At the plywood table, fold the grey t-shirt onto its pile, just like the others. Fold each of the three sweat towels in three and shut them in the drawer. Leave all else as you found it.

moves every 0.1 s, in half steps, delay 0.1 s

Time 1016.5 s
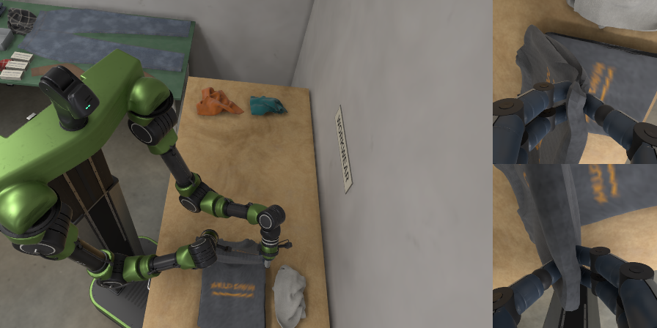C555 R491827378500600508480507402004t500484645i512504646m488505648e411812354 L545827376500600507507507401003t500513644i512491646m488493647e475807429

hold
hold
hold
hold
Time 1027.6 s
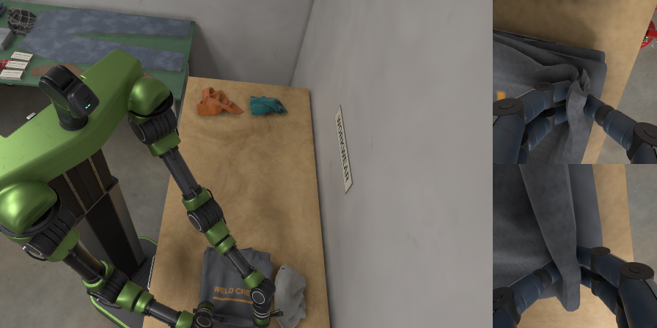C555 R492878330500600507481507402004t500484645i512504646m488505648e409812342 L544878328500600507508507401003t500513644i512491646m488493646e486789400

hold
hold
L497498503
hold
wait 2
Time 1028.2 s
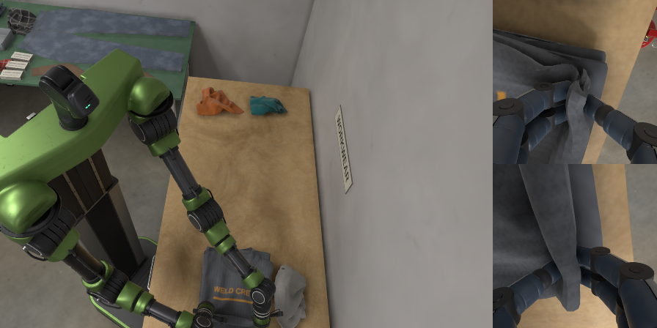C555 R492878330500600507481507402004t500484645i512504646m488505648e409812342 L544878328500600507508507401003t500513644i512491646m488493646e486789400

R499500498t500529485i500480489m500476486 L498500501t500474486m500521489
R499500496t500518491i500491494m500488492 L497500499t500485492i500511494m500510494
R500500494t500497498i500514499m500512498 L499498496t500507499i500489499m500488499
R499500492t500481500i500527500m500527499 L498498494t500522501i500477500m500474500
R499498492t500477501i500526501m500526500 L497496493t500526502i500473501m500471501
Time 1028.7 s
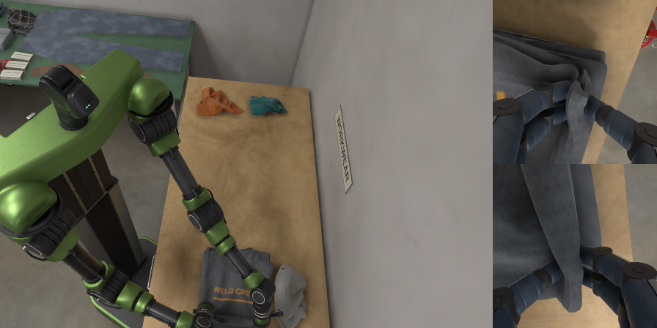C555 R492878330500600507481507402006t500484644i512507646m488507646e409812342 L544879328500600507508507401006t500513644i512490646m488491646e487788399

R497496493t500479501i500524500m500525500 L497496493t500521502i500479501
R497496493t500492500i500511500m500512500 L497494493t500508500i500490500m500491500
R497494493t500499500m500505500 L497494493500500500500
R500494494 L498492494
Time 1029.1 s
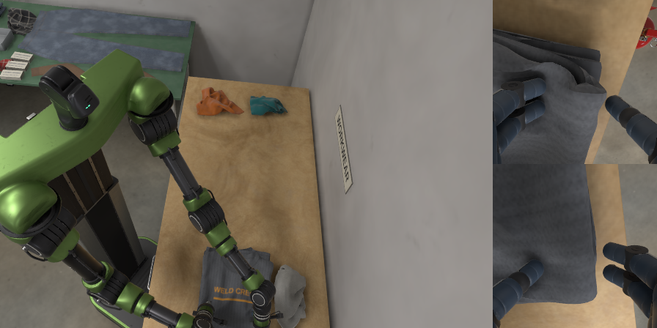C555 R492878328500600507481507402057t500461645i512536646m488535646e410812341 L544878326500600507508507401057t500538646i512465647m488464647e487786398

R500492494 L498492494t500499500
R500490494 L497488497
R499486496 L497484499
R499480498 L497476499
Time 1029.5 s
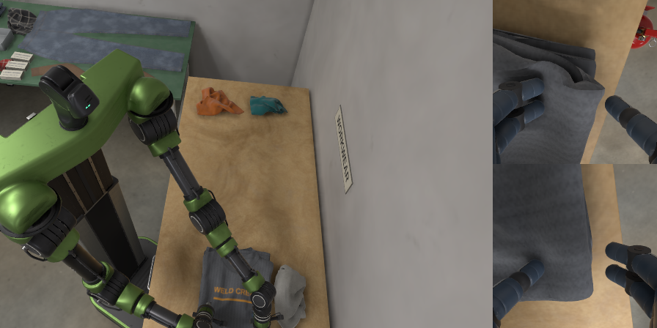C555 R492877327500600507481507402057t500462645i512536647m488536647e410812341 L544878325500600507508507401056t500537645i512464646m488464647e488785396

R498472501497500499500 L496470501498500501500
R498462501 L497460503496500500500
R497454503496500500500 L498450505
R499448503496500500500 L498444505494500500500
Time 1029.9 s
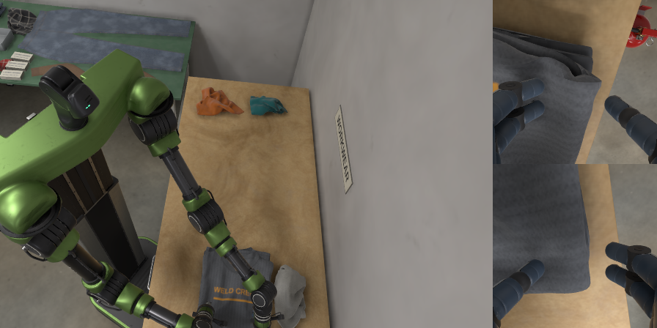C555 R492874326500600506481506402057t500463645i512536647m488536647e409812341 L544874324500600506508506400056t500537645i512464646m488464647e486788398

R497446503494500500500 L498442505
R497446503494502502500 L497444510496500500500
R497444503494504502500 L497444514496500500500
R496444506496506501500 L496446523496500500500
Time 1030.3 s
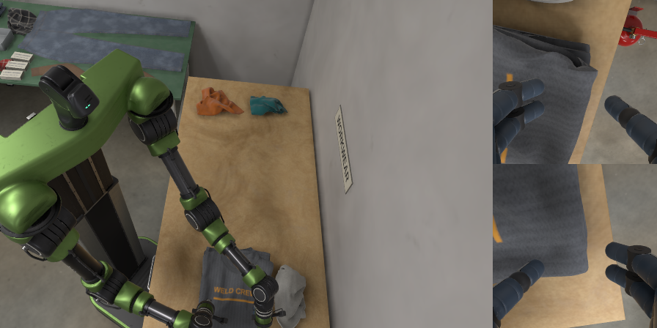C555 R492865326501600503481503402057t500463645i512536647m488536647e409812342 L544865325500600503508503400056t500537645i512464646m488464647e483793403

R494446507496508500500 L496448527496500501500
R492452507496508500500 L496454529496500501500
R494462507497508499500 L495464526
R497474503498506501500 L496476519
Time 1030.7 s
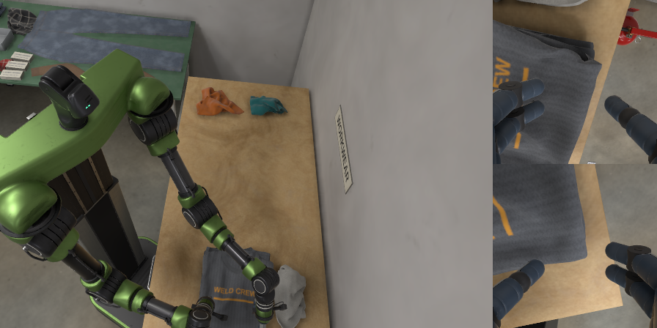C555 R491857327500600501477501403057t500463645i512536647m488536647e408812343 L543857329500600501508501400056t500537645i512464646m488464647e481797407

L497488510
hold
hold
hold
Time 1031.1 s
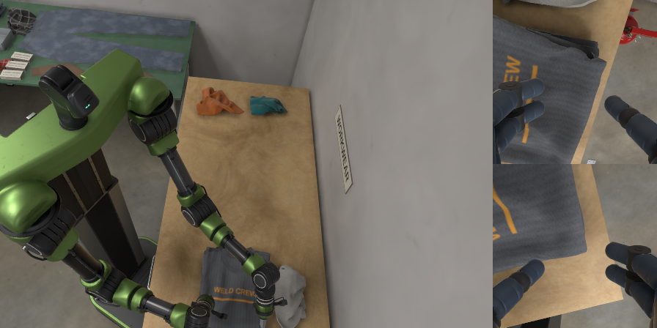C555 R491854327500600500475500403057t500463645i512536647m488536647e408812343 L543854331500600500508500400056t500537645i512464646m488464647e480798409

hold
B500500503
B501501514
B502502529
